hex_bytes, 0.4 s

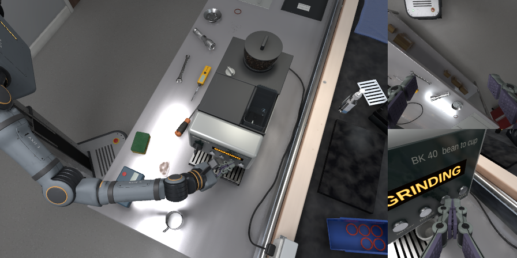R 103 870 240, 75 50 43, 50 0 -87, 0. L -441 613 962, 0 100 0, -36 0 93, 106. Camera 1113, -2 92 40, 100 2 0

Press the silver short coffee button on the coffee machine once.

7708C66BD8008008009F67FB805803800800800000
